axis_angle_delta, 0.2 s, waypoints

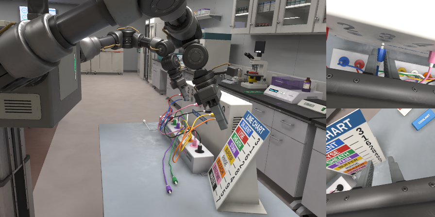R 614 -174 292, 44 -16 -88, -34 -94 0, 32. L 612 473 223, 46 8 -89, 18 -98 0, 15. Base. Camera 373 -883 519, 8 96 -25, 100 -8 5

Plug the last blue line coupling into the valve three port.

right position: 0.0 0.0 0.0; rotation: -0.33 -0.94 0.05 0.5
left position: 2.7 0.5 0.1; rotation: 0.03 -0.99 0.16 2.0; gripper: 0.0
base: 0.0 0.0 0.0
